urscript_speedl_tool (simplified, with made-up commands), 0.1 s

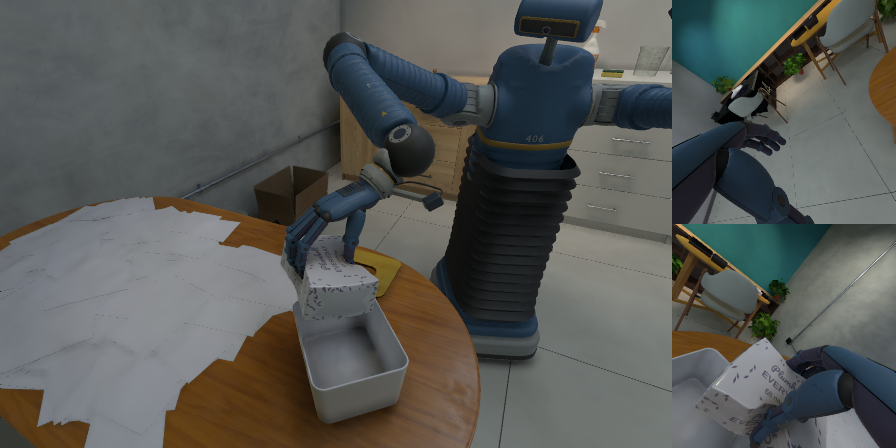R -19 364 461, -25 95 -20, -88 -31 -37, 76, tips 16 -1 144, 23 90 143, 6 90 142, -10 95 138. L 518 164 423, 0 100 0, 12 0 99, 116, tips 15 27 139, 23 -111 142, 6 -111 142, -10 -112 137. Camera 537, -1 52 86, 100 2 0

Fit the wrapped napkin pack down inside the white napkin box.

right: speedl(in_tool([0.183, 0.006, 0.025, -0.07, -0.11, 0.31]), a=5)
right: rq_move(121)
right: set_thumb([0.000, 0.000, 0.000])
right: set_index([0.000, 0.000, 0.000])
right: set_middle([0.000, 0.000, 0.000])
right: set_ring([0.000, 0.000, 0.000])
left: speedl(in_tool([0.000, 0.000, 0.000, 0.00, 0.00, 0.00]), a=5)
left: rq_move(0)
left: set_thumb([0.000, 0.000, 0.000])
left: set_index([0.000, 0.000, 0.000])
left: set_middle([0.000, 0.000, 0.000])
left: set_ring([0.000, 0.000, 0.000])
